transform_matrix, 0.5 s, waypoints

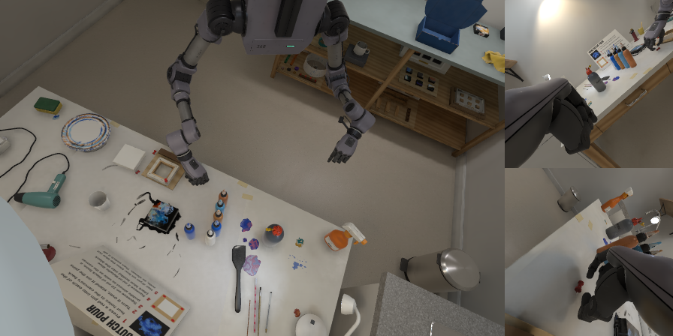R 445 -371 768, 31 -17 -93, 61 79 6, 15, tips 15 25 109, 23 66 110, 5 44 74, -11 40 66, -27 38 59. L 471 229 904, 27 -27 -92, -65 65 -38, 0, tips 21 -44 80, 20 -47 124, 5 -44 74, -11 -40 66, -27 -38 60. Base. Camera 959 -369 1914, -43 21 -88, 18 97 14
right matrix: -0.728 0.611 0.310 0.445 0.588 0.790 -0.174 -0.371 -0.352 0.056 -0.935 0.768; gripper: 0.015; thumb: 0.015 0.025 0.109; index: 0.023 0.066 0.110; middle: 0.005 0.044 0.074; ring: -0.011 0.040 0.066; little: -0.027 0.038 0.059
left matrix: -0.709 -0.652 0.269 0.471 -0.706 0.654 -0.271 0.229 0.001 -0.382 -0.924 0.904; gripper: 0.000; thumb: 0.021 -0.044 0.080; index: 0.020 -0.047 0.124; middle: 0.005 -0.044 0.074; ring: -0.011 -0.040 0.066; little: -0.027 -0.038 0.060
base: 0.000 0.000 0.000

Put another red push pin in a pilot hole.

right matrix: -0.348 0.920 0.179 0.440 0.814 0.391 -0.428 -0.371 -0.464 -0.003 -0.886 0.772; gripper: 0.011; thumb: 0.016 0.028 0.108; index: 0.022 0.061 0.109; middle: 0.005 0.044 0.073; ring: -0.011 0.040 0.065; little: -0.027 0.038 0.058
left matrix: -0.709 -0.652 0.269 0.471 -0.706 0.655 -0.271 0.230 0.000 -0.382 -0.924 0.904; index: 0.020 -0.047 0.125
